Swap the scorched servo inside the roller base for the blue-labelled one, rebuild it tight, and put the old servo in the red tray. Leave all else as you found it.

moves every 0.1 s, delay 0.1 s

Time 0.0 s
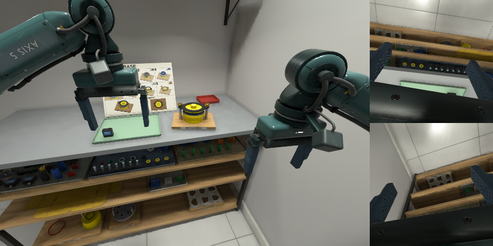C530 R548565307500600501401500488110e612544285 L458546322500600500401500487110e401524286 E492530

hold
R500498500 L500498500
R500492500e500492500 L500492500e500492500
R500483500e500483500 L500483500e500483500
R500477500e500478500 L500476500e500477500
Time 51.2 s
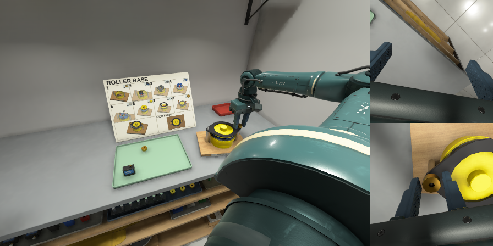C534 R558597379500600500405500469032e593529314 L403544275500600500433500426110e383522211 E452535

R500500500500523500500e501502499
R500500500500546500500
R500500500500555500500
R500500500500556499500
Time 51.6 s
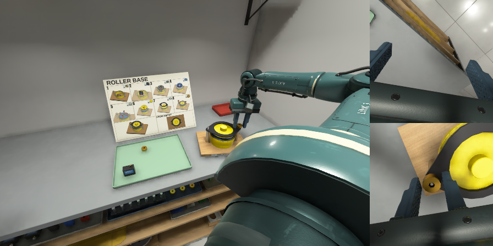C534 R558597379500600500401500511032e593529314 L403544275500600500433500426110e383522211 E452535

R500500500500557499500
R500500500500557500500e500500500
R500499500501556500500
R500500500500556499500
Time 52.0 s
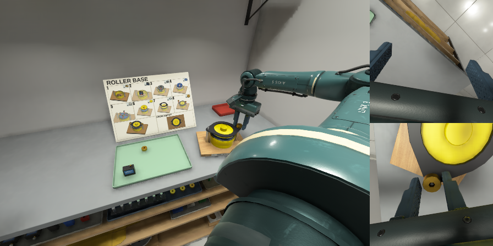C534 R558597379500600500450500587032e593528314 L403543275500600500433500426110e383522211 E452535

R500500500500557499500
R500500500500557500500e500500500
R500500500501557500500
R500500500500556500500
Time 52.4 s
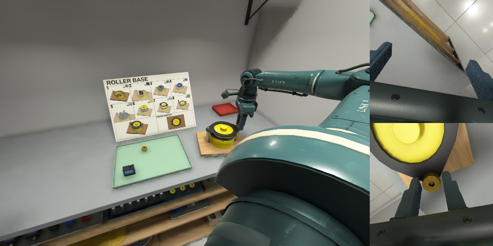C534 R558597379500600500532500595032e593527314 L403543275500600500433500426110e383522211 E452535

R500500500500556500500
R500500500500556499500e500500500
R500500500500557499500
R500500500501556500500
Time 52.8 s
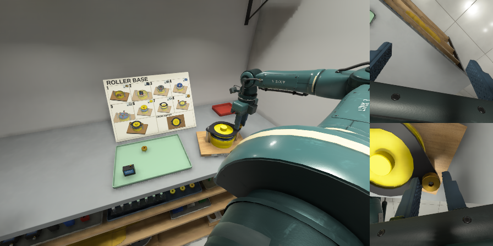C534 R558597379500600499591500541032e593527314 L403543275500600500433500426110e383522211 E452535

R500500500501557499500
R500500500500557499500
R500500500500557500500e500502501
R500500500500556500500
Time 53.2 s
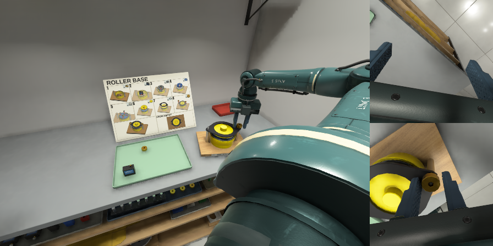C534 R558597379500600500595500469032e592526314 L403544275500600500433500426110e383522211 E452535

R500500500500556500500
R500500500500557499500
R500500500500557499500
R500500500500556500500
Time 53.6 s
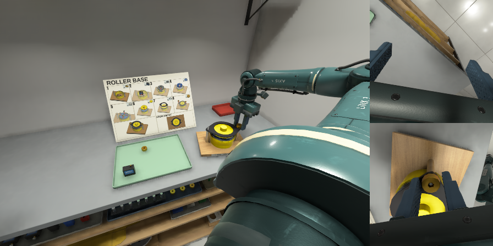C534 R558597379500600500530500405032e592525315 L403544275500600500433500426110e383522211 E452535

R500500500500556500500
R500500500500552500468e500500500
R500500500500533500500
R500500500500513500500
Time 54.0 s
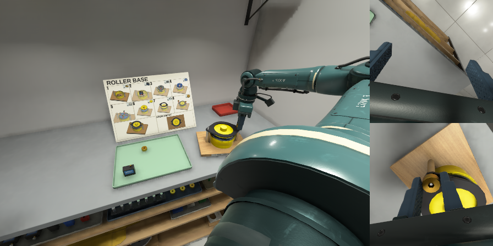C534 R558597379499600500465500406025e592524314 L403544275500600500433500426110e383522211 E452535

hold
hold
R500500500500477500500
R500500500500453500500
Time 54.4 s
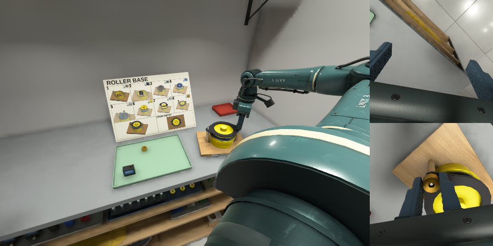C534 R558597379499600500472500404024e592524314 L403544275500600500433500426110e383522210 E452535

R500500499500444500500
R500500499500444500500
R500500499500444500500e502505499
R500500499500444500500
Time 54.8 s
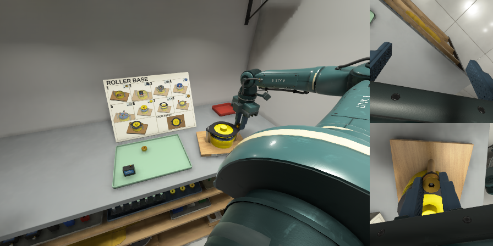C534 R558597379500600500552500415024e592525314 L403544275500600500433500426110e383522210 E452535

R500500499500444501500
R500500499499443501500
R500500499499443500500
R500500499500444500500
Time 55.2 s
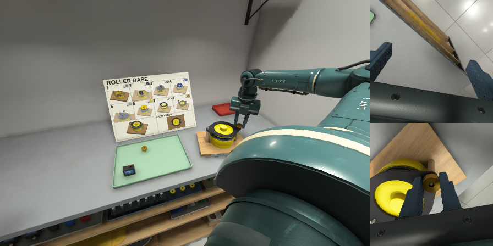C534 R558597380500600500596500472024e592526314 L403543275500600500433500426110e383522211 E452535

R500500499500444500500e502505499
R500500499500444500500
R501500499499443500500
R501500499499443500500
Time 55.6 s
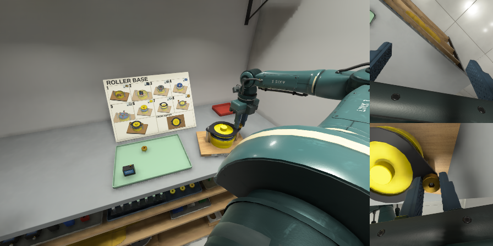C534 R558597380500600500585500552024e593527314 L403543275500600500433500426110e383522210 E452535

R501500499499444501500
R501500499499444501500
R501500499500444500500
R501500499500444500500e501504500
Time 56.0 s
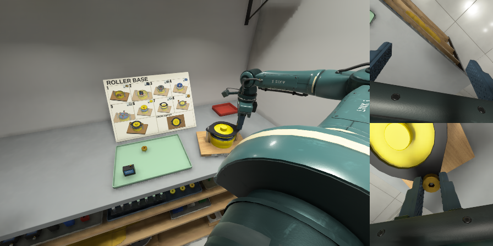C534 R558597379500600500508500600024e593527314 L403544275500600500433500426110e383522210 E452535

R501500499499444500500
R501500499499443500500
R501500499499444500500
R501500500499444500500
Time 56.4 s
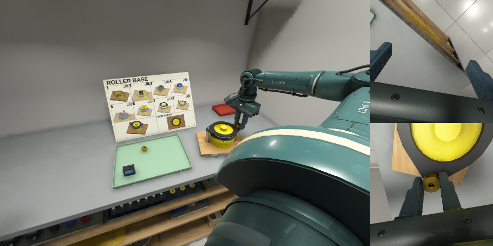C534 R558597379500600500440500580024e593528314 L403543275500600500433500426110e383522211 E452535

R501500500499443500500
R501499500499444500500e501505500
R501499500499443500500
R501499500500447500515
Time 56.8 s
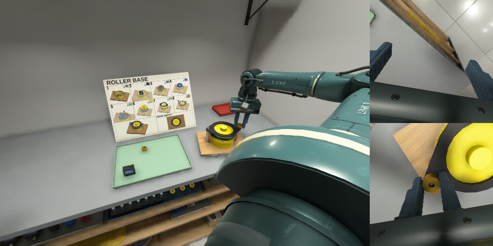C534 R558597379500600500400500509024e593529314 L403544275500600500433500426110e383522210 E452535

R500500500500467500508
hold
R499500500
R500500500500500500500
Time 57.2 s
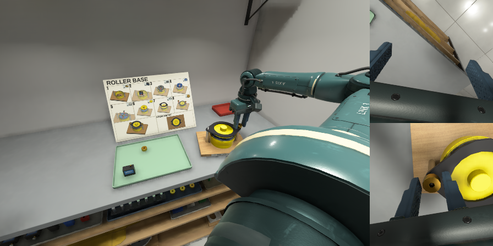C534 R558597379500600500405500469032e593529314 L403544275500600500433500426110e383522210 E452535

hold
R500500500
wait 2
R500500500500523500500
R500500500500547500500
R500500500500556500500
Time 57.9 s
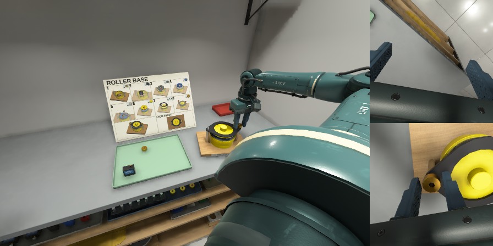C534 R558597379500600500402500481032e593529314 L403544275500600500433500426110e383522211 E452535

R500500500500556500500e500500500
R500500500500556499500
R500500500500557499500
R500500500501557499500
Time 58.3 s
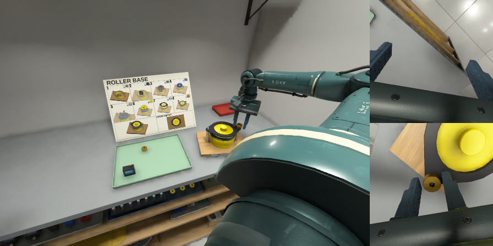C534 R558597379500600499426500568032e593528314 L403544275500600500433500426110e383522211 E452535

R500500500501556500500e501500499
R500500500500556500500
R500500500500557500500
R500500500500557499500
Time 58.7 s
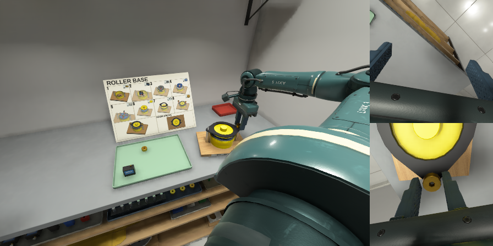C534 R558597379500600500491500600032e593528314 L403544275500600500433500426110e383522211 E452535

R500499500500556500500
R500500500500556500500e500500500
R500500500501556499500
R500500500500556499500
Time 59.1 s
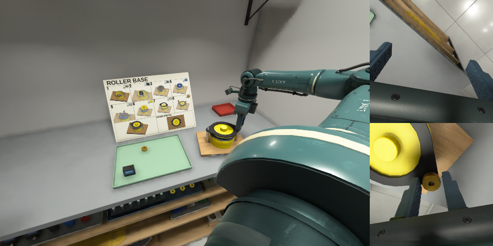C534 R558597379500600499568501574032e593527314 L403544275500600500433500426110e383522211 E452535

R500500500500556500500
R500500500500557500500
R500500500501557499500e500500500
R500500500500556499500
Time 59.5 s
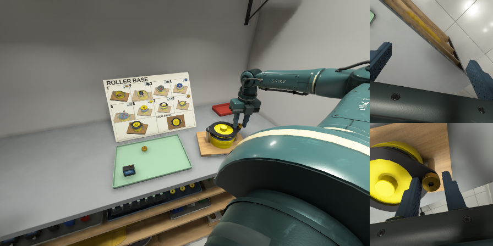C534 R558597379500600500599500489032e592526314 L403544275500600500433500426110e383522211 E452535

R500500500500556500500
R500500500500556500500
R500500500500557499500
R500500500500557499500e500500500
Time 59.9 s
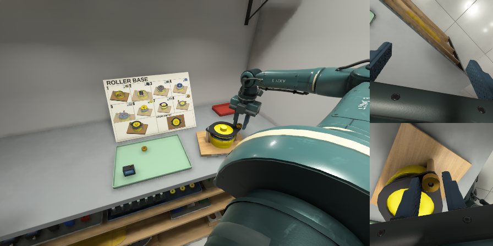C534 R558597379500600500567500425032e592525314 L403544275500600500433500426110e383522211 E452535

R500500500500553500468
R500500500500533500500
R500500500500513500500
hold
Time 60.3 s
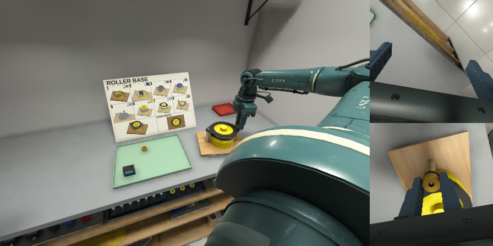C534 R558597379500600500501500400024e592525314 L403544275500600500433500426110e383522210 E452535

hold
R500500499500476500500
R501500499500453500500
R501500499500443500500
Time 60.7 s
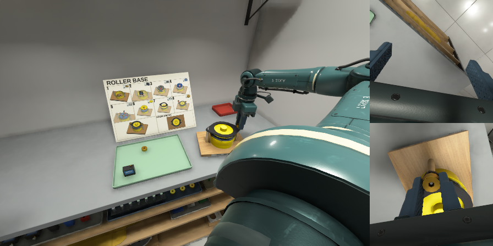C534 R558597379500600500523500403024e592525314 L403544275500600500433500426110e383522210 E452535

R500500499500443500500
R500500499500443500500e502505499
R500500499500443501500
R500500499499443501500
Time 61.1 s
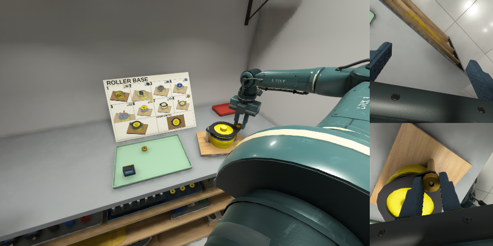C534 R558597379500600500587500451024e593526314 L403544275500600500433500426110e383522210 E452535

R501500499499443500500
R500500499500443500500
R500500499500443500500
R500500499500442501500e501504500
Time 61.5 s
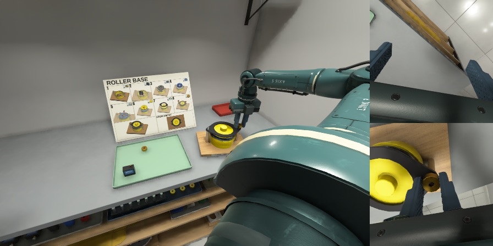C534 R558597379500600500595500532024e593526314 L403544275500600500433500426110e383522210 E452535

R500500499499443501500
R500500499499443500500
R500500499499443500500
R500500499499443501500
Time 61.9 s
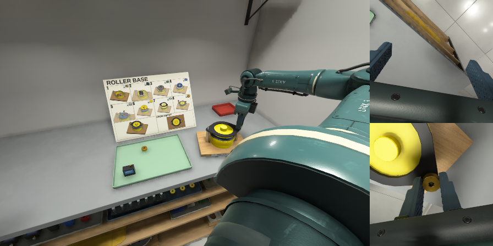C534 R558597379500600500549500587024e593527314 L403544275500600500433500426110e383522210 E452535

R500500499499444501500e501504500
R500500499499444500500
R500500499499443500500
R500500499499443500500
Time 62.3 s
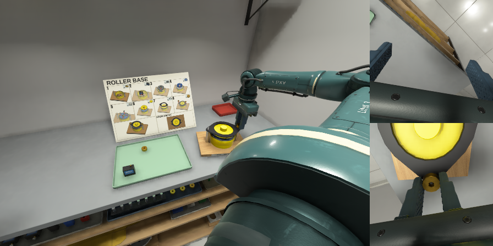C534 R558597379500600500458500591024e593528314 L403544275500600500433500426110e383522210 E452535

R500500499499443500500
R500500499499444500500e500504501
R500500499499444500500
R500500499499443500500
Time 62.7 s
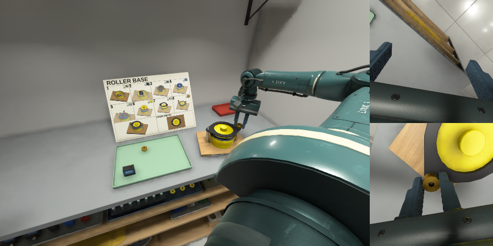C534 R558597379500600500408500540024e593529314 L403544275500600500433500426110e383522210 E452535

R500500499499447500514
R500500499499467500508
hold
R500499501500498500500
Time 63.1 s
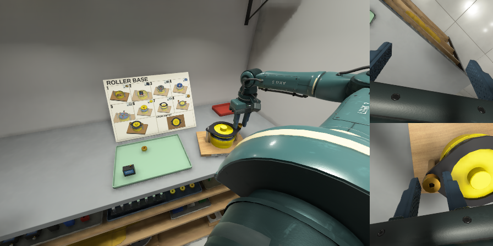C534 R558596379500600500404500471038e593529314 L403544275500600500433500426110e383522211 E452535

hold
R500500500
hold
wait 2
R500500500500523500500
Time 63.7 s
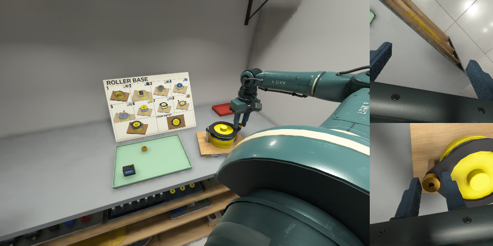C534 R558596379500600500405500469032e593529314 L403544275500600500433500426110e383522211 E452535

R500500500500546500500e500503501
R501500500500556500500
R500500500500556500500
R500500500500557499500
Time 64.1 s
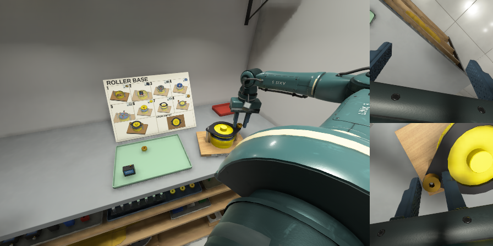C534 R558596379500600500403500522032e593529314 L403544275500600500433500426110e383522211 E452535

R500500500500557499500
R500500500500557500500
R500500500501556500500e501501499
R500500500500556499500
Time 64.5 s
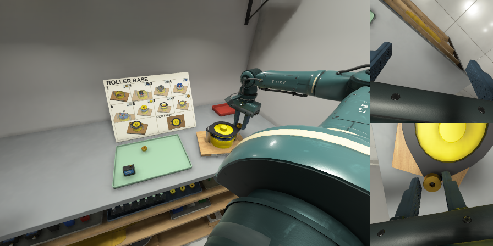C534 R558596379500600500461500592032e593528314 L403544275500600500433500426110e383522211 E452535

R500500500500556499500
R500500500500556500500
R500500500501557500500
R501500500500557500500
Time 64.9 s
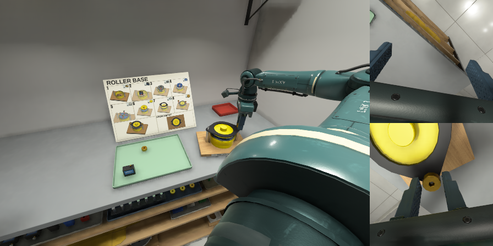C534 R558596379500600500542500591032e593527314 L403544275500600500433500426110e383522211 E452535

R500500500500556500500
R500500500500557499500e500501500
R500500500500556499500
R500500500500556499500
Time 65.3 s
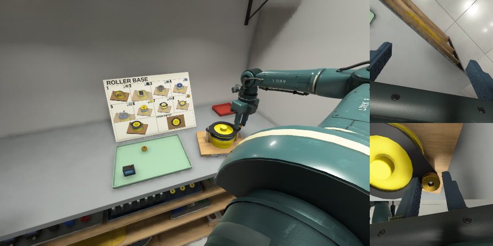C534 R558596379500600499596500529032e593527314 L403543275500600500433500426110e383522211 E452535

R501500500500556499500
R500500500501557500500
R500500501501557500500e500499500
R500500500500557500500
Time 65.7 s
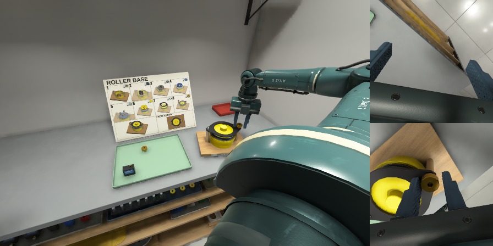C534 R558596379500600500586500449032e592525314 L403543275500600500433500426110e383522211 E452535

R500501500500556500500
R500500500500556499500
R500500500500557499500e499499501
R500500500500556500500
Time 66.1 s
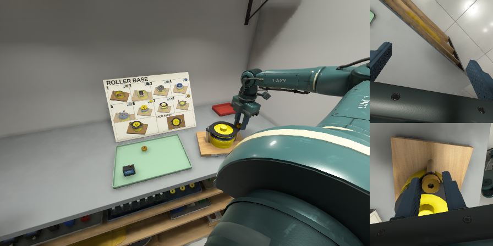C534 R558597379500600500530500405032e592524314 L403544275500600500433500426110e383522211 E452535

R500500500500553500468
R500500500500533500500
R500500500500513500500
hold
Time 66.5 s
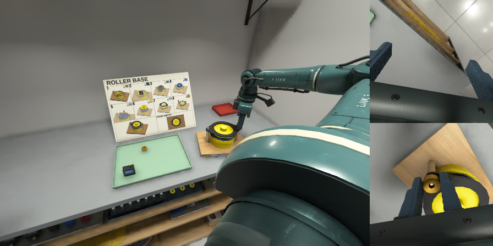C534 R559597379500600500460500408024e592523314 L403544275500600500433500426110e383522211 E452535

hold
R500500500500476500500
R500500500500453500500e502505499
R500500500500445500500
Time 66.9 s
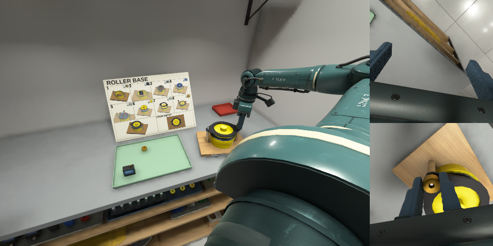C534 R559597379500600500472500404024e592523314 L403544275500600500433500426110e383522211 E452535

R500500500500444500500
R500500499499443501500
R500500499499444501500
R500500499500444500500
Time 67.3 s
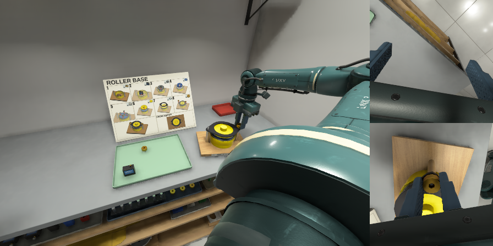C534 R559596380500600500552500414024e592525314 L403543275500600500433500426110e383522210 E452535

R500500498500443500500e502504499
R501500498499443500500
R501500498499443500500
R501500498499444500500
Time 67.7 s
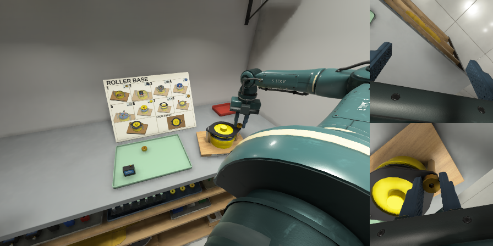C534 R558597380500600500600500492024e593526314 L403544275500600500433500426110e383522210 E452535

R501500498499444500500
R502500498499444500500e502503498
R502500498499444500500
R502500498499443500500
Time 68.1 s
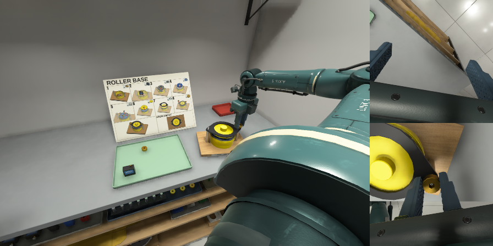C534 R558597380500600501580500560024e593527314 L403544275500600500433500426110e383522210 E452535

R503500498499443500500
R503500499499444500500
R503500499499444500500e501504500
R503500499499443500500
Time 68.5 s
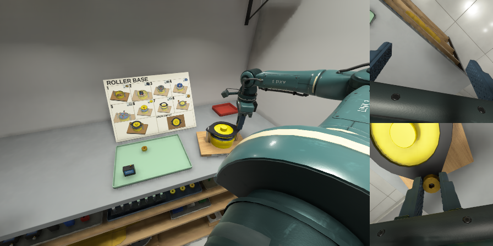C534 R558597380499600501498499600024e593528314 L403544275500600500433500426110e383522211 E452535

R503500500499444499500
R503500500500444499500
R503500500500444500500
R503500500500444499500e501505500
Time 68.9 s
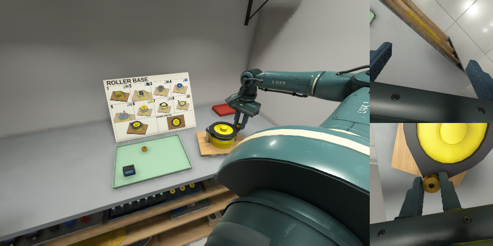C534 R558597379499600500432499573024e593528314 L403544275500600500433500426110e383522211 E452535

R503500501500444500500
R502500501500444500500
R502500501500448500515
R502500501500467500508
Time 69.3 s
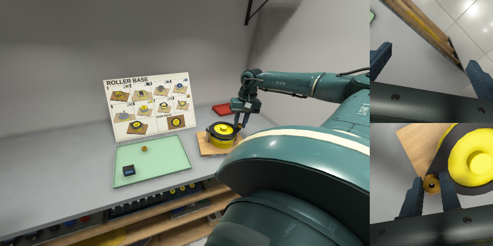C534 R558597379500600500401499489024e593530314 L403544275500600500433500426110e383522211 E452535

R501500501500487500500
hold
hold
hold
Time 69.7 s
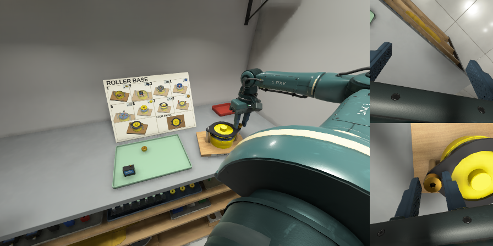C534 R558597379500600499405499469032e593530314 L403544275500600500433500426110e383522211 E452535

R500500500500523499500
R500500500500546499500
R500500500501554500500
R500500500501555500500e500500500
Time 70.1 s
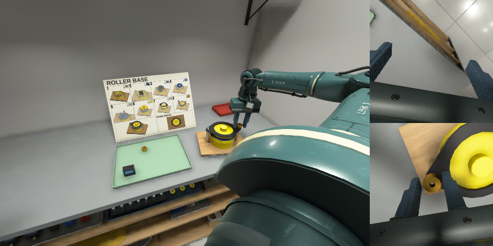C534 R558597379500600499401500511032e593529314 L403544275500600500433500426110e383522210 E452535

R500500500500555500500
R500500500500555500500
R500500500500555499500
R500500500500555499500
